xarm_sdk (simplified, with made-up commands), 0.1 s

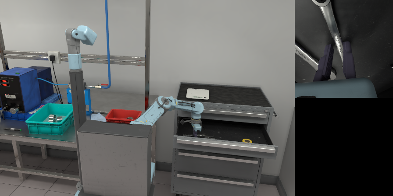R 675 -322 14, 0 -1 -100, 97 26 -1, 20. Base. Camera -994 -258 899, 92 15 -35, 17 -99 1
arm.set_servo_cartesian([674.8, -322.2, 13.6, -179.7, 0.6, 105.0])
arm.set_gripper_position(236)
base.move(0.0, 0.0, 0.0)

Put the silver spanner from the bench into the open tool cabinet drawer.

arm.set_servo_cartesian([674.8, -322.3, 13.9, -179.7, 0.6, 105.0])
arm.set_gripper_position(283)
base.move(0.1, 0.1, 0.0)
